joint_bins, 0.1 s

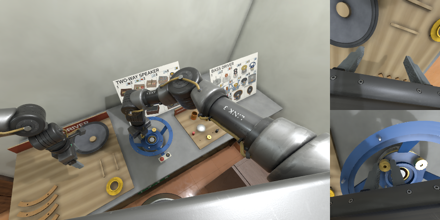R joints 79 -16 -122 60 -59 4 -46, 493 61 72, 0 0 -100, 60 -80 0, 23. L joints 86 53 -118 118 -63 -17 87, 398 354 132, 0 0 -100, -91 -42 0, 88. Torso joints 874. Base. Camera 124 -11 763, 61 -9 -79, -15 -99 0

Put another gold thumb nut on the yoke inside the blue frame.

123 130 138 124 120 121 161 0 128 128 128 128 128 128 128 203 128 128 128 128
